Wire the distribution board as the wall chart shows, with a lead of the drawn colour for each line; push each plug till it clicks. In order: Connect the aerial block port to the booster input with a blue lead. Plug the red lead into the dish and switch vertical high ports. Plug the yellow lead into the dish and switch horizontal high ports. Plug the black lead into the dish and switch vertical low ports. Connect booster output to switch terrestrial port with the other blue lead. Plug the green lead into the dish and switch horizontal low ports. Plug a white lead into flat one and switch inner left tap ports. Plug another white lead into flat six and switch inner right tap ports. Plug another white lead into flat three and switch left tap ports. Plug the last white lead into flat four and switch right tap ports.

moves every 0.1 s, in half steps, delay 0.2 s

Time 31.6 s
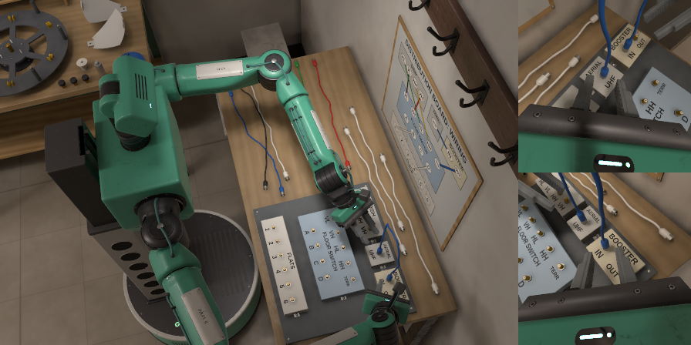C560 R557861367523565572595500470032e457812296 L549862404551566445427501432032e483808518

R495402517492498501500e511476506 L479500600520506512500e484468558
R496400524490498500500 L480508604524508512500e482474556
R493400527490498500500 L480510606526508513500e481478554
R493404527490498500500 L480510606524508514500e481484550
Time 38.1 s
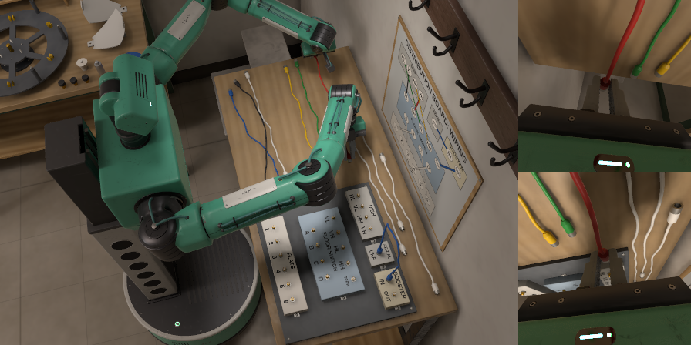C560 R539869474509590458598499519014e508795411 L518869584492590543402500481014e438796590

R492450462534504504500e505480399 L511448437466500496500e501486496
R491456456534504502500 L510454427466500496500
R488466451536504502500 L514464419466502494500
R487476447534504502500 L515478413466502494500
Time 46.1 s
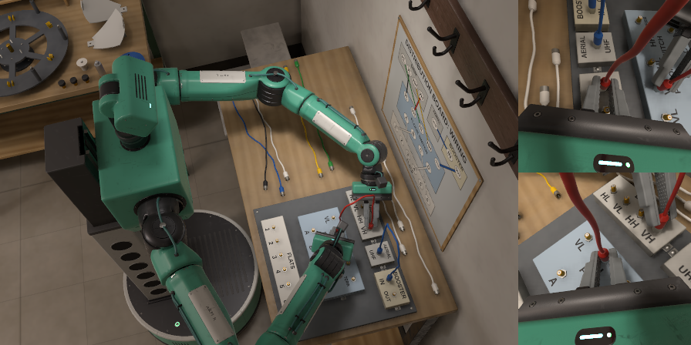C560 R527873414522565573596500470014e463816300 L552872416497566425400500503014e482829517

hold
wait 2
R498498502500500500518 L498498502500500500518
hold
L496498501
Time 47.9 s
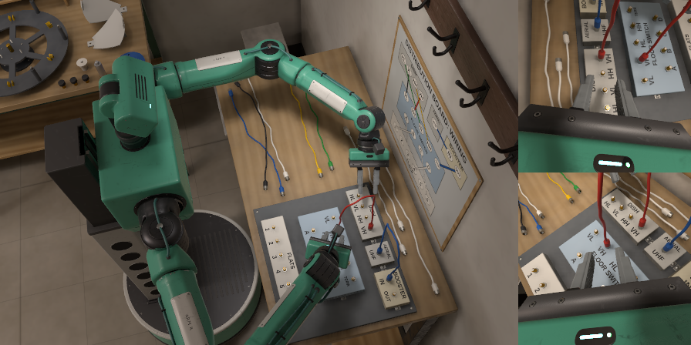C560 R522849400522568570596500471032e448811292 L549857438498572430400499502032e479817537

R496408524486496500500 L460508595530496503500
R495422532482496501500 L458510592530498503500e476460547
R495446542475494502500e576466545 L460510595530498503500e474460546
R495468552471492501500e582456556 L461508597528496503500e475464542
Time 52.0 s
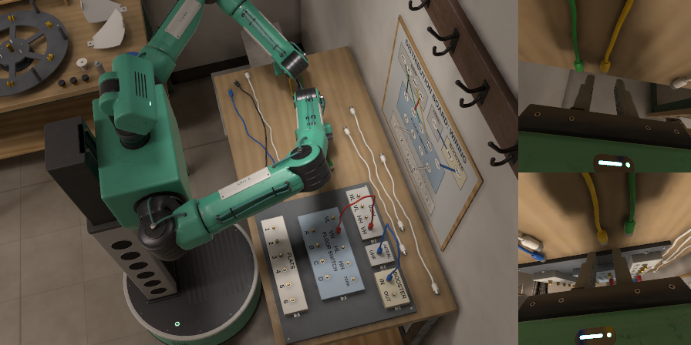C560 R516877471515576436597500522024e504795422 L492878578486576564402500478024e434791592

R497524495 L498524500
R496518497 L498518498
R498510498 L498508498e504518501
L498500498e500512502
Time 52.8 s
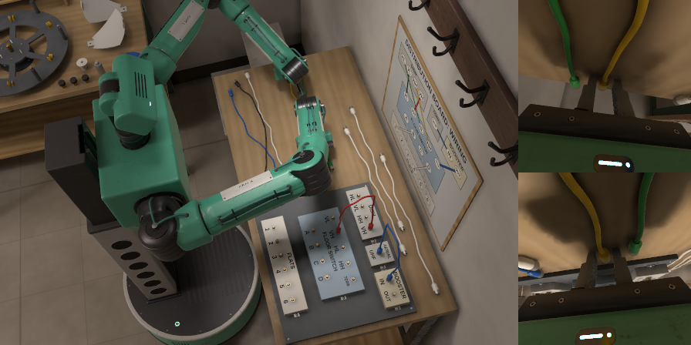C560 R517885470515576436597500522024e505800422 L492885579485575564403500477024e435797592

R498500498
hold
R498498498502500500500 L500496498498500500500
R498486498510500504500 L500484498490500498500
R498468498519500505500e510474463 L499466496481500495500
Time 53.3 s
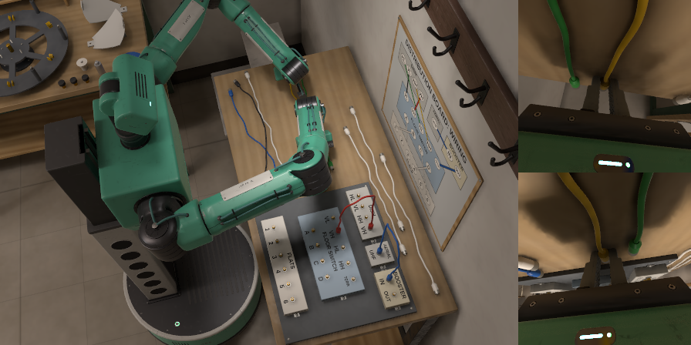C560 R517885470515575436597500522014e505800422 L492885579485575564403500477014e435797592

R499448494526502504500e512456443 L497448493475498494500
R497434491530502505500 L498436489473498493500
R500428486530500505500 L503428482471500493500
R503426482532500505500 L511424473470500495500
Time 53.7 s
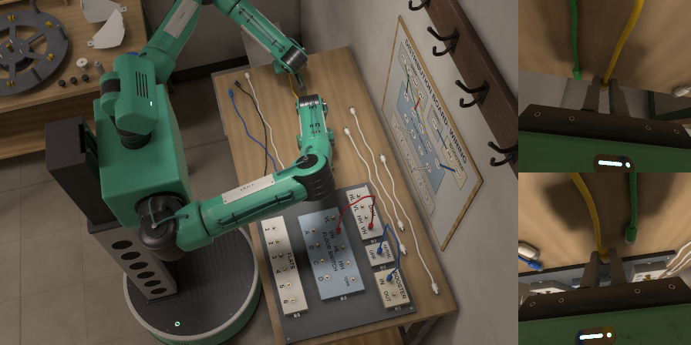C560 R517878470512583446598500522014e507794414 L492879579487583554403500477014e428794596

R504428474534502506500 L515426460468500495500e479480505
R506434466534502506500 L517434446466500494500e490482500
R507438457534502504500 L522438433466502494500e503488496
R508440451532502503500 L527438423466502494500e516488491
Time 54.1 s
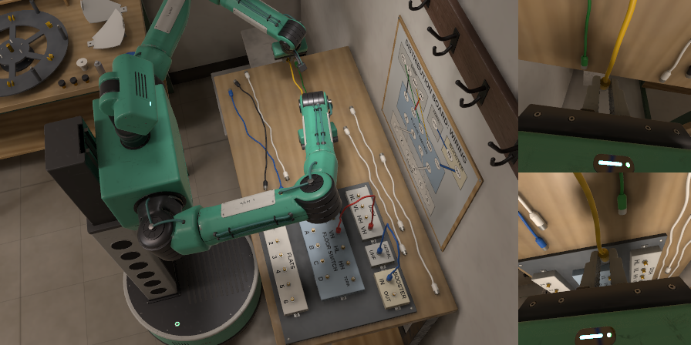C560 R517863466509594468598498521014e509785393 L494863573492594533403499477014e419790599

R509440445532504503500 L530438418468502495500e522486488
R510440441532504503500 L531440412468502495500e529486485
R510440439530504501500 L530440410470502497500e534484481
R508440439528506501500 L530442408472502497500
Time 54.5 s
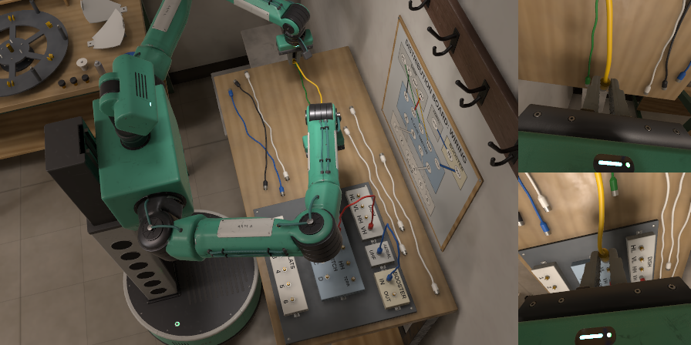C560 R519849456506600493598496519014e507782367 L500849557496600508402498479014e421787597

R508442439524506500500e461504404 L531442410474502496500
R511444437522506500500e458506412 L531442410476504498500
R511442437524508500500e455512417 L531442410476504498500
R511442437524508500500e453514421 L531444410476504496500
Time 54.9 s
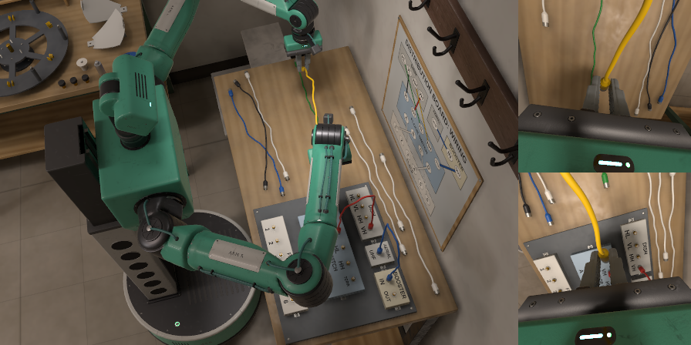C560 R522836442506599515599492514014e499783343 L508836537499599487402496481014e428784593

R511446435524508500500 L531446410476504496500
R511450435524510500500 L530450410476504498500e546494465
R511460433524510500500 L532460408474504498500e546500465
R512472431524510500500 L532472408474506496500e549508464
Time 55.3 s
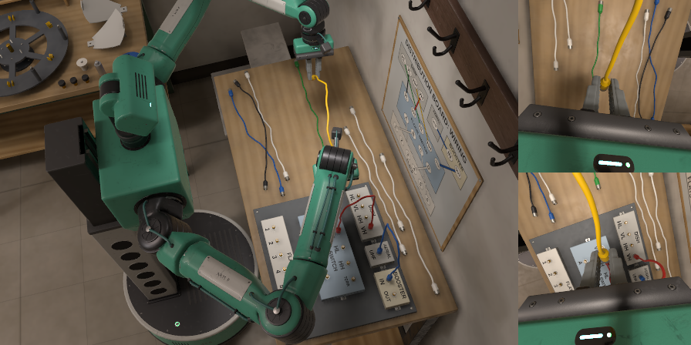C560 R525823428507594533599491506014e488786324 L515823517500595469401495485014e438781586

R512484431524512500500 L532484406474506496500e551516462
R511492433524512502500 L534492404474506496500e551524462
R508494439522512502500 L534494404476506496500e552520456
R507494444520512501500 L534494404478506496500e553520450
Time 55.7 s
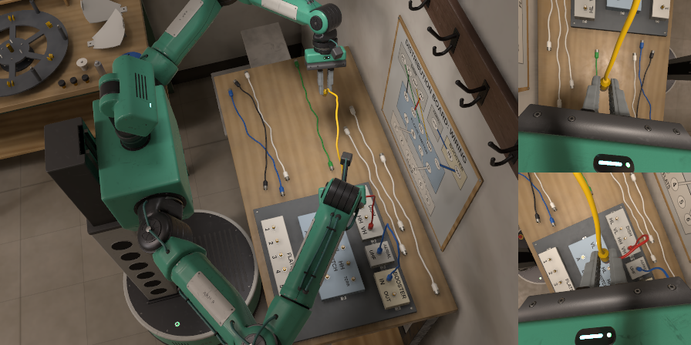C560 R528817413510586549599491496014e474793309 L523817496500587452401495490014e449782578

R506494454518512501500 L532494404480506497500e551522448
R507494461518512501500 L532494406483504495500e550524446
R506494466516510501500 L532494406485504495500e549518437
R503494468514510502500 L532496406484506497500e548518431
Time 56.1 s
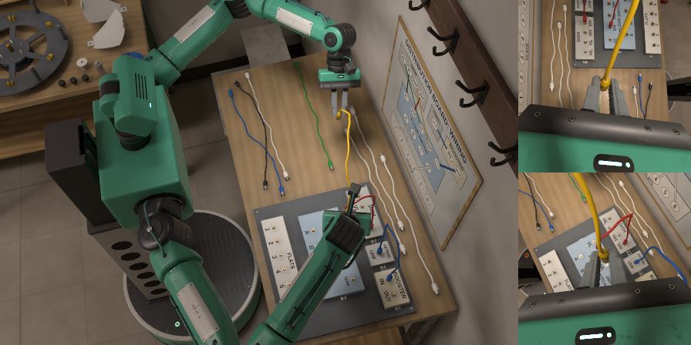C560 R531816400514577562599493485014e462800300 L531816475499578438400496496014e460786567

R502494474512510502500 L532494406486504498500e547518427
R501494480510508502500 L532494406489502496500e546514421
R500494488508506501500 L532494406492502497500e541512414
R499496492506506501500 L532496408492504497500e538512409
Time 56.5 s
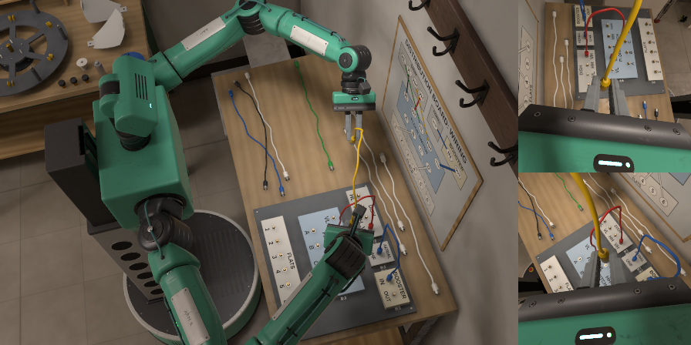C560 R532815392519570569597497477014e455803295 L539815453498571430400498500014e471789553

R499504494504506501500 L531504414e534516408
R497516495504504501500 L525516425494502499500e528522418
R496544499504502501500 L515544450e517534450
R498572502502502500500 L508572477e512544476
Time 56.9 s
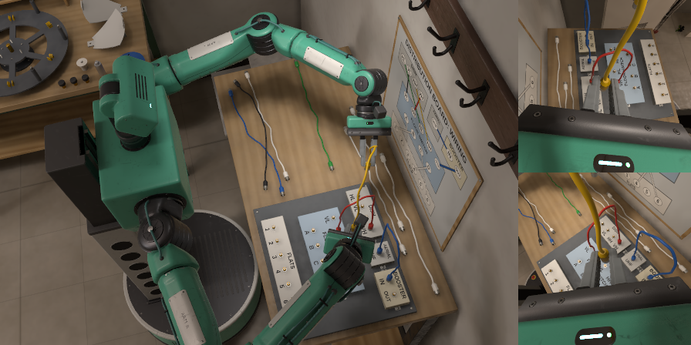C560 R533815390521567571596499472014e452805294 L547815432497567426400499503014e479792533

R497592504 L501592494e507554495
R496600501 L498600500e504558501
R496604501 L497602504e502558502
R496604501e502510500 L496602501e502560498
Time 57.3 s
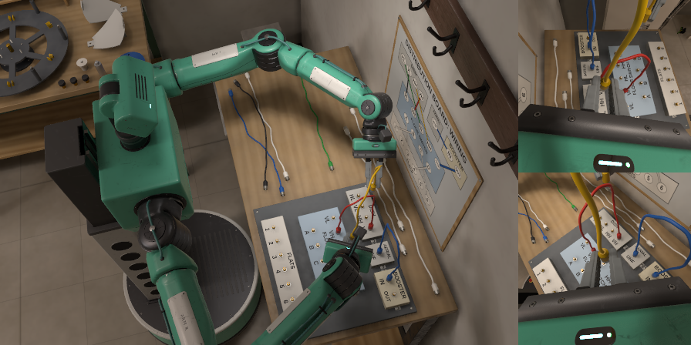C560 R533830389522566572596500471014e448807292 L550830425497566425400499504014e482801527

R496602499 L496600501e499560496
R496594499 L496594501e497556493
R498576502 L498576502e498548489
R498556502 L498554502e498534489
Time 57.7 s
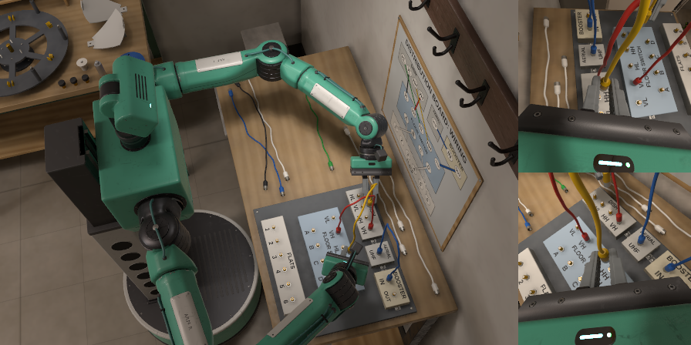C560 R533854389522565572596500471014e447810292 L550854425497566425400500504014e482813528

R496528501 L496528501e499518492
R496506501 Le499506496
hold
hold
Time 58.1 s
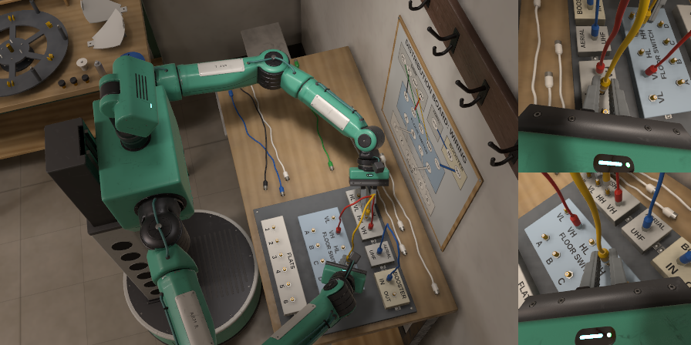C560 R533867389522566572596500470014e449811292 L550867424497566425400499504014e481821527

hold
hold
R497496504 L497496504
R497494506 L497496506
hold
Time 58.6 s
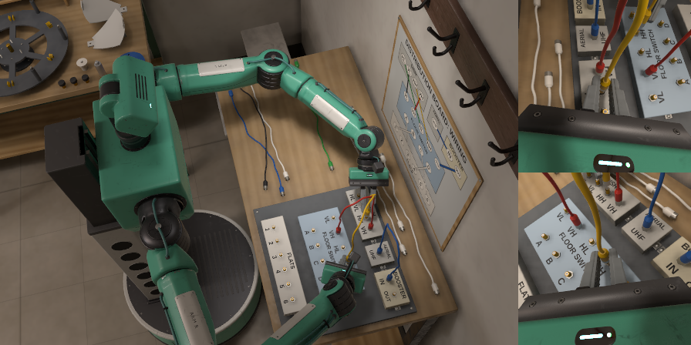C560 R533867389522566572596500470014e449811292 L550867425497566425400500503014e481821527

hold
R498498502 L498498502498500500500
hold
R498500502 L498500502
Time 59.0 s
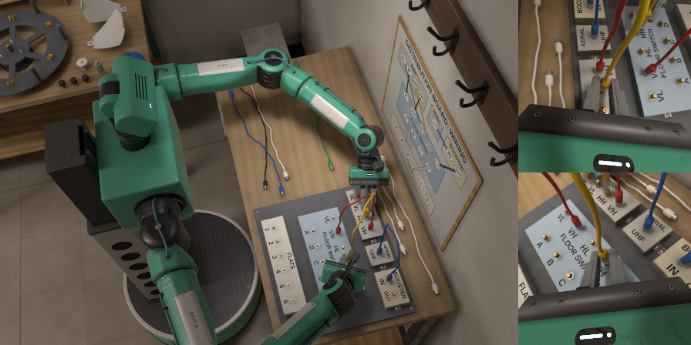C560 R533867390522566572596500470014e449811293 L550867425497566425400500503014e481821528

R500506502 L496502499
R500510500 L496506499
R500510500 L496508499
R498510500 L498510500
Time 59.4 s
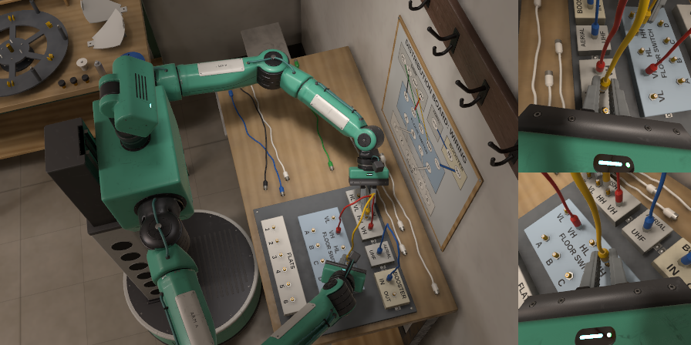C560 R533868390522566572596500470014e450811293 L550867425497566424400500503014e481821528

R498510502 L498510502
R498510502 L496510501
R498508502 L496508501
R498508502 L498506502
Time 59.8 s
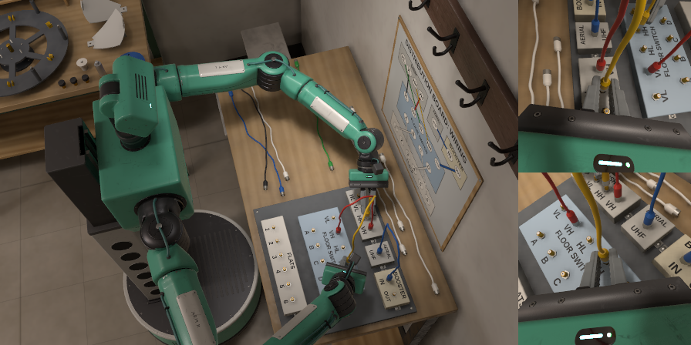C560 R533871390522566572596500470014e450812293 L550870425497566425400500504014e481823527

L498506502
hold
hold
L498510502
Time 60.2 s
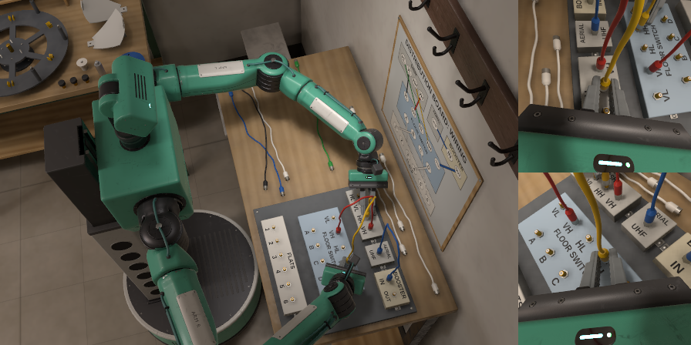C560 R533872390522565572595500470014e450812293 L550871425497565424400500503014e481824527

L498514502
R498508502 L498516502
R498512502 L498520502
R498516502 L498524502
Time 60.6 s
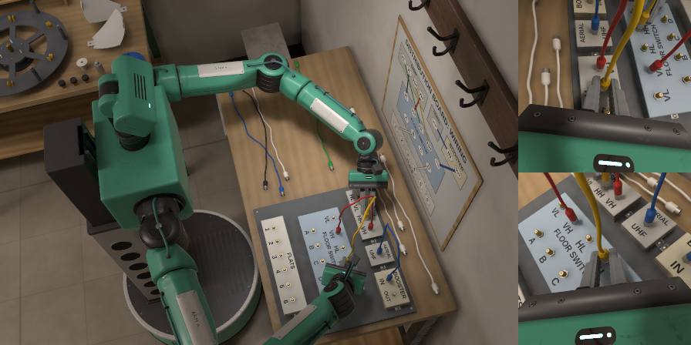C560 R533872390522565572595500470014e451812293 L550871425497565424400500503014e481825527

R498518502 L498528502
R498520502
R498520502 L498518502
R498522502 L498508502e503490494
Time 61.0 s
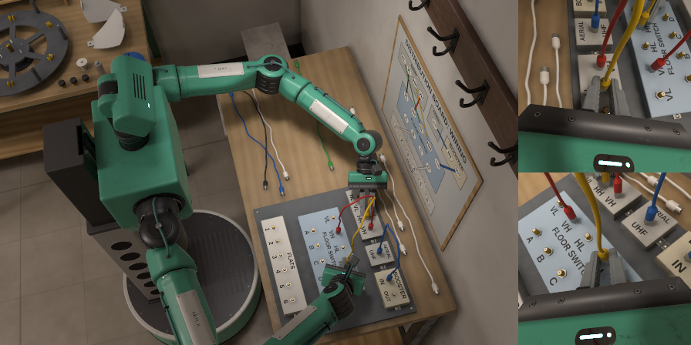C560 R533873390523565573595500470014e451812293 L550873425498564423400500503014e481826527

R498520502 L498500502
R498512502 L498498502
R498502502
R498500502496500501500
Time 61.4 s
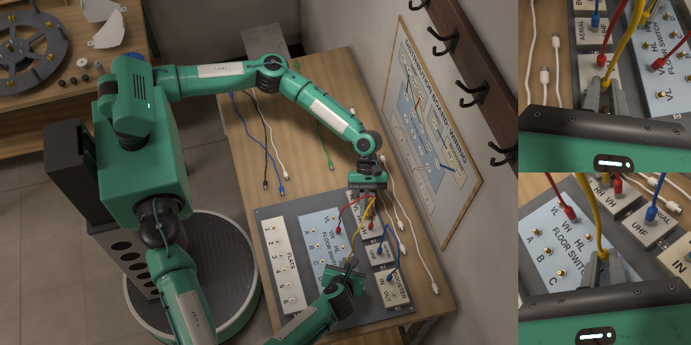C560 R533873390523564573596500470014e451813293 L550873425497565424400500503014e481825526

hold
hold
R498498502500500500500
hold
hold
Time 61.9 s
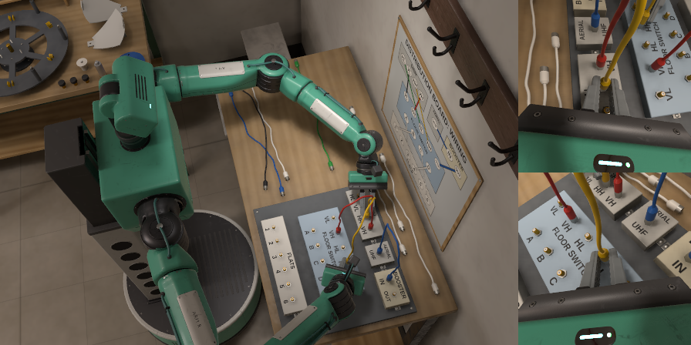C560 R533873390522565573596500471014e451813293 L550873425497565424400500504014e481825527

hold
R498498502500500500518 L498498502500500500518
hold
hold
hold
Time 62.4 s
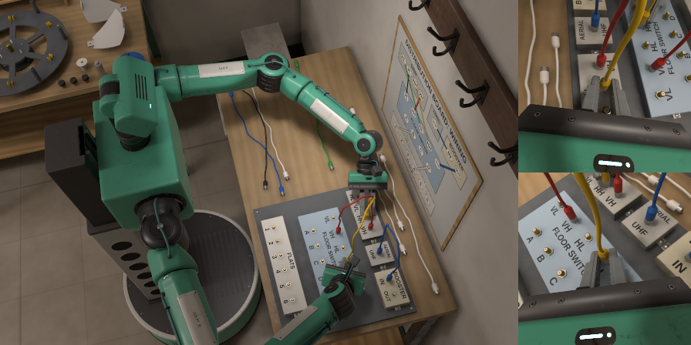C560 R533873390522565573596500471015e451812293 L550873425497565424400500504026e481825527

R494492497 L497492506
R492482486498500500500 L497480518
R491468472 L498464534
R486454461 L500450549
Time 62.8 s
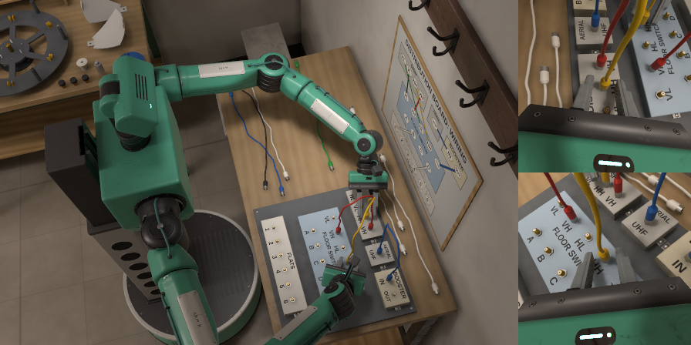C560 R533873389522565573596500471032e450812293 L550872425497565424400500504032e481824527

R481442454 L496442558502500500500
R479434458498500500500 L489438565506498501500e487454551
R478428472494498501500e481500495 L476440569510496502500e484444556
R476422496489498502500e494498499 L459446574517496505500e478438559
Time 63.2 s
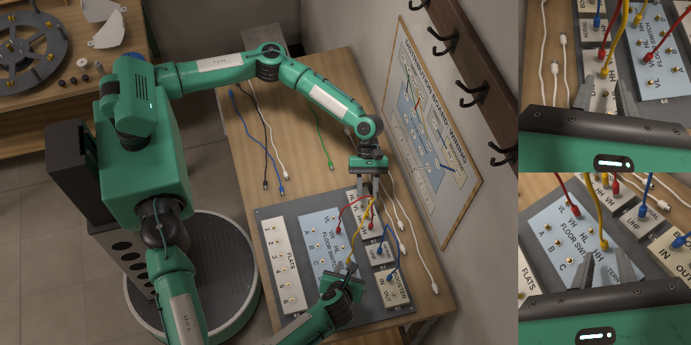C560 R530864381522565572596500470032e441811290 L550862435497566425400500503032e480819536

R477418518486498502500e508494501 L448454576521494508500e474432558
R474420532484498501500 L441458575525492506500
R473424542479496503500 L437458574527492507500
R469432550475496504500 L436456576527492509500e462430546
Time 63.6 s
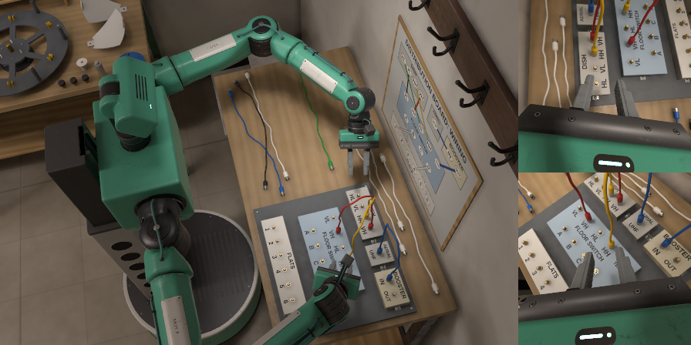C560 R526847379521571567596499472032e437811289 L542850451498574433400496499032e474805550

R466442555473496504500 L438456577527492509500e458430542
R461456560473494506500 L436456576527492509500e460434534
R457466562471494505500 L436458576529492509500e458440531
R457470564469494505500 L436456578529492509500e457444529
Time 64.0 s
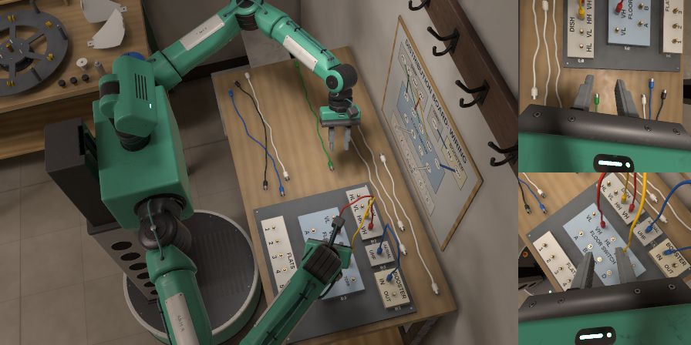C560 R519832389518582554597496475032e448807292 L529841467498586449401492491032e465789562

R459472564469496505500e590450558 L436454576527492509500e453448528
R459474564469496505500e588442568 L436456576527492509500e453450525
R457474564469494505500e586440578 L436454576527492509500e452454522
R457472564469494505500e583438587 L436454578529492509500e452458520
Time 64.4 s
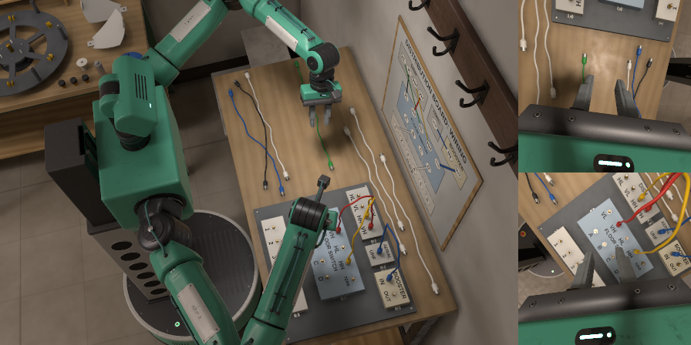C560 R510826403512593533598494479032e467798302 L515832484495594468402489482032e454775570

R459472562469494503500e573436594 L437456574527492509500e452462518
R462474556471494503500 L442458569525492508500e457468517
R470480544479496505500 L454466553519494507500e468478511
R484490522489498502500 L477482527510498504500
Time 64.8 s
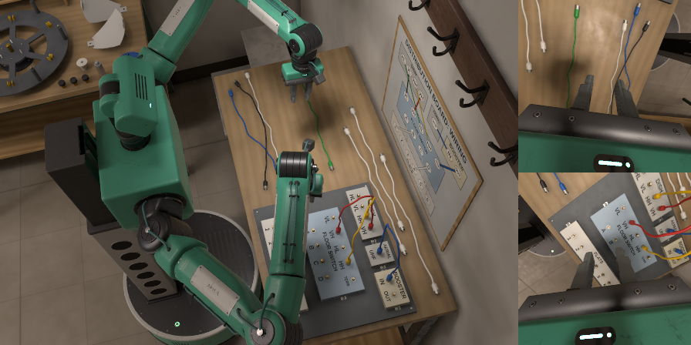C560 R501820416509599510599493485032e484784321 L501822500491599487404487473032e442766575

hold
hold
hold
R496498499
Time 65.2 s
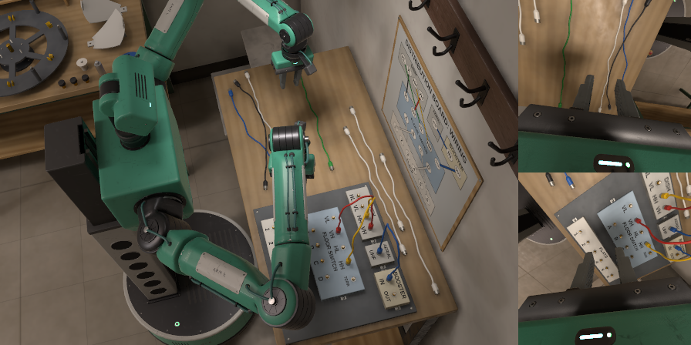C560 R497817422507600499599493487032e489778331 L495818508488599495406487470032e437763577

L496498501
R496498499 L496500501
R496500499
hold
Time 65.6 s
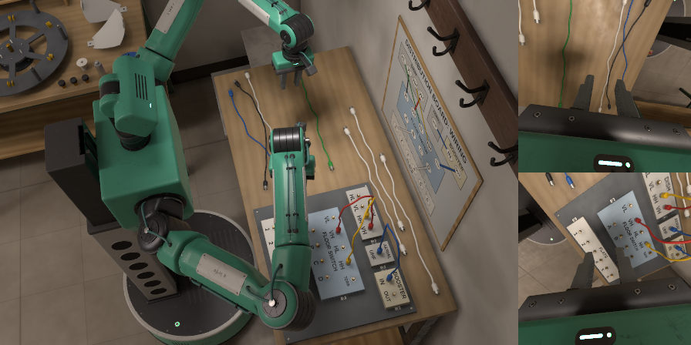C560 R497817422507600500599493488032e489778330 L495818508488599495406487470032e437763577

hold
hold
B498506500
B494518499
B489533499
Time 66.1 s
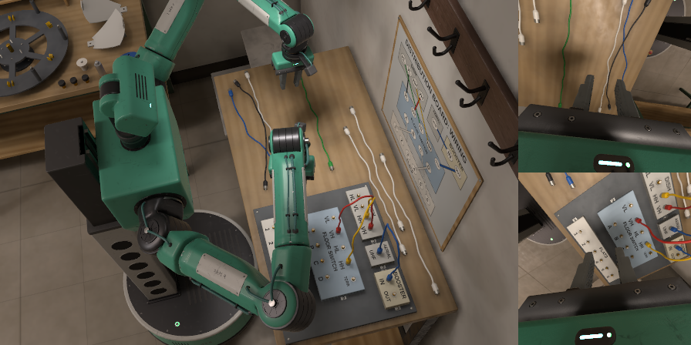C560 R497818422507600500599493488032e489778330 L495818508488599495406487470032e437763577

R490494511 B485544499
B482550498
B482551498
B484547498
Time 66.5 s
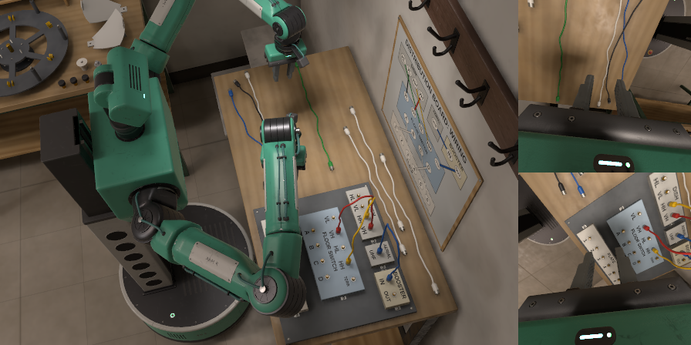C560 R490818433507600500599494487032e482778342 L488818518488599495405487470032e430763589

B487538499
B492525499
L501498492502500500500 B497511500
hold
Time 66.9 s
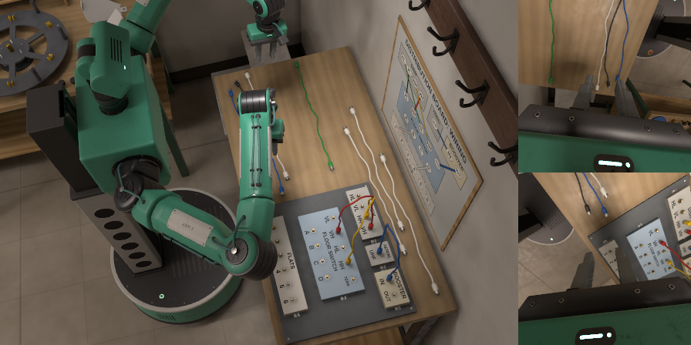C560 R477817452507600499599493487032e469778359 L476818538488599495405487471032e419763607

hold
hold
hold
hold
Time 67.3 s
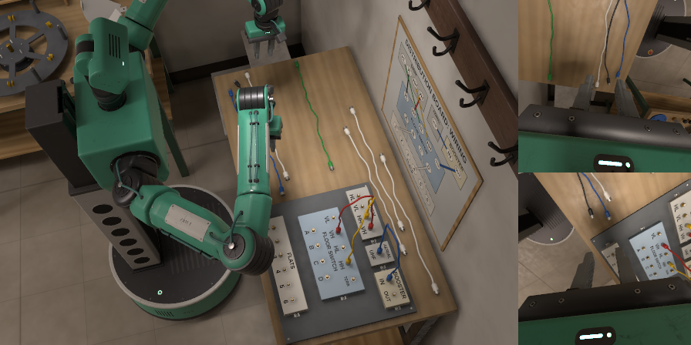C560 R477818453506600500599494487032e468778362 L476818538488599496405487471032e418763609

hold
hold
hold
hold
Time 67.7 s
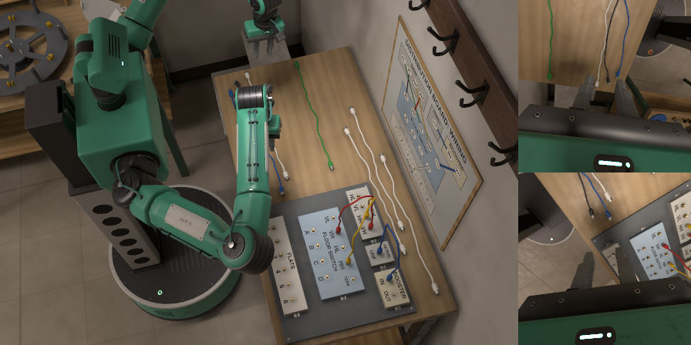C560 R476818454507600500599493487032e468778362 L475818539488599495405487471032e418763609

R495524505490498500500 L484522512510496502500
R492550509481496503500 L472548526519494505500
R490562511475496504500 L466562533523492508500
R490566511473496504500 L462566534525492506500e507502497
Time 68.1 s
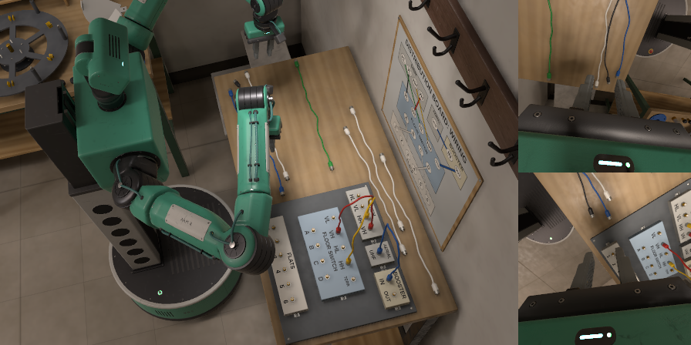C560 R476820454507600497599493488032e469778364 L474820540487599498406487469032e418763609

R490570513473496504500 L460568532527492506500e509500493
R490570513473496504500e531494570 L458566532527492506500e516506490
R490570511471494503500e526482577 L460566532527492508500e520510491
R490568513471494503500e527492581 L460566534527490508500e522510487
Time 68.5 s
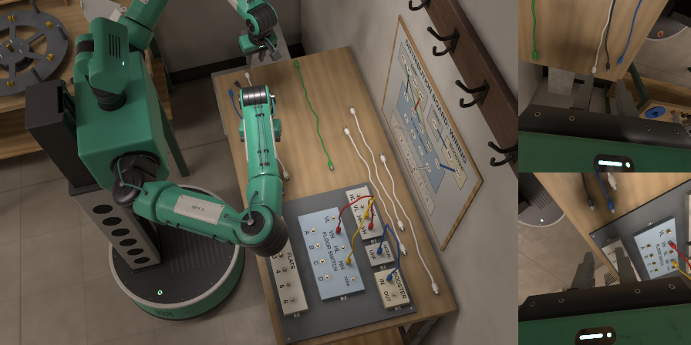C560 R475835456504597477600494492032e477780376 L467835547481597516409489461032e419763609

R490568513473496504500e524494587 L460566534527490506500e527514486
R492568513473496504500e522498589 L460566532527492506500e531518485
R492566511473496504500e524518587 L461566530527492508500e535520481
R490566511475496504500e523536581 L463566530525492508500e538524480
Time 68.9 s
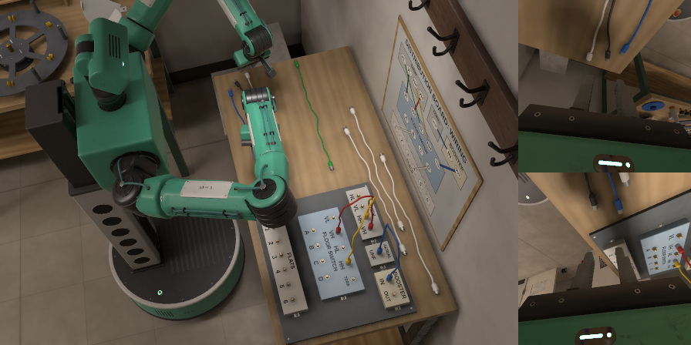C560 R473851459502590456600496497032e483777394 L458850555474590534412493452032e424766607

R492564509477496502500 L465564527523492506500
R495558507482496501500 L468560523521492505500
R495548505489496502500 L477552515514496504500e529548497
R496538501494498501500 L489542506508498501500e519554509
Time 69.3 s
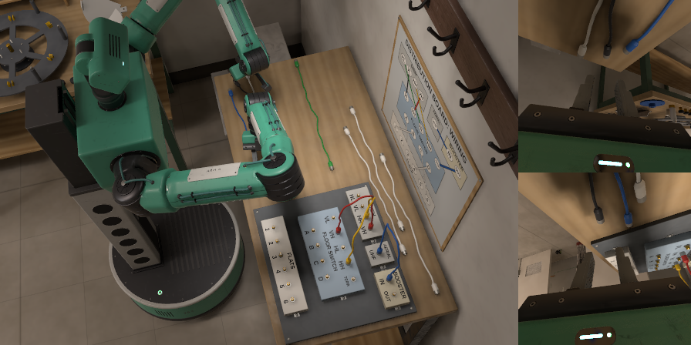C560 R472866462501579439600499500032e488783412 L450866562466580549416498446032e431771603

R496520499 L494522501e509536509
hold
L498498498
hold
